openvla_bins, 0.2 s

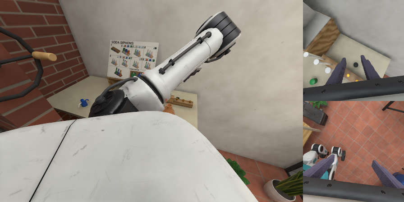R 257 429 -164, 0 78 62, 19 61 -77, 128. L 224 -153 772, -17 38 91, 94 -20 27, 50. Base. Head 79 38. Camera 533, 0 -78 -62

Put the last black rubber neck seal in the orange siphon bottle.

128 128 128 128 128 128 255 128 153 148 128 128 128 99 128 128 128 128 128
